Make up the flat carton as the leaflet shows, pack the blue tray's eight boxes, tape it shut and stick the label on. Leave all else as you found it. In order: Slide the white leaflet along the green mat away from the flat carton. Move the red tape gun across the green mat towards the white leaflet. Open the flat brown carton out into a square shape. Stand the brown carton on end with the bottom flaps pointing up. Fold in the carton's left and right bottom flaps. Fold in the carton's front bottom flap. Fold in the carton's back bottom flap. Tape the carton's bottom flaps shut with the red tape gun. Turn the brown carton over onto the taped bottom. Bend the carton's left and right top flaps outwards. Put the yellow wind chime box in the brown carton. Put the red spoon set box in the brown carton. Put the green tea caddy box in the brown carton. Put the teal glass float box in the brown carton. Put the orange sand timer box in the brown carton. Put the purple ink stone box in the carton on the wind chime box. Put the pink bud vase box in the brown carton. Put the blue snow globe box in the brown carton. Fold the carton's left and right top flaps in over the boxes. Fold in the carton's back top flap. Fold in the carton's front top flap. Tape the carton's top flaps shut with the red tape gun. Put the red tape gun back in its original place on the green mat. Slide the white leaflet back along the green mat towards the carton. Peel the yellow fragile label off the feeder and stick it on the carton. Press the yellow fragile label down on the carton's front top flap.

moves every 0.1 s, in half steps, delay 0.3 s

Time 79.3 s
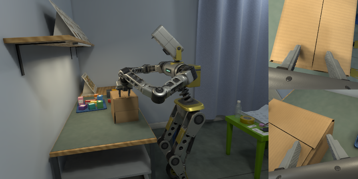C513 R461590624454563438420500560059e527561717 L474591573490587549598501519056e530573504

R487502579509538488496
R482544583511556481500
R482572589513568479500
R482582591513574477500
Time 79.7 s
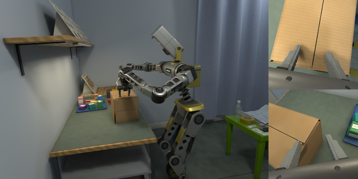C513 R459583638449568447429501570052e533557721 L474590573490587549598500519056e530573504

R486582591511576477500
R488582589505576476500
R490582587501576474497
R492582586499574474497e475516483
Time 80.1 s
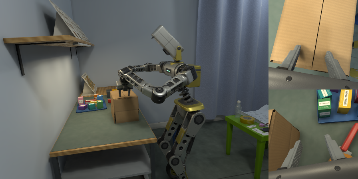C513 R455599658442580483474501596052e534559721 L474590573490587549598500519056e530573504

R493576578499570476500e475514483
R496546548499544484500
R501518516500516494500
R500502502
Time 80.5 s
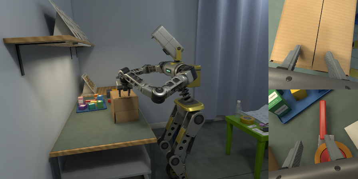C513 R453617676457590511527501596049e529563718 L474590573490587549598500519056e530573504

hold
hold
hold
R488526503 L502510506498500500504
R478552507 L501510512498500498506
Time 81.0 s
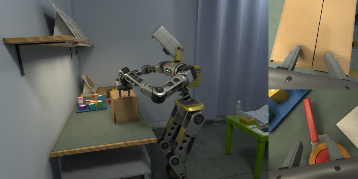C513 R453619678460591514534500594049e528563718 L474590573490587549598500519056e530573504

R476566509 L499510516498500498500
R476558509500498500500 L497510518
R480546509 L499508518498500500500
R484534507 L497508518498500498505
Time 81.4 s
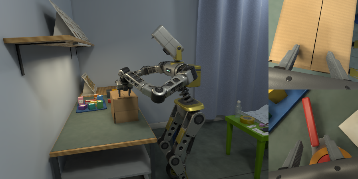C513 R449627679460591514534500594049e527566716 L474590575490587547598500520062e529572506

R488530505 L497508518
R488528505500500500460 L497508518500500500500
R492518502500500500460 L497508516498500500500
R498500500500500500460 L497508518498500500504
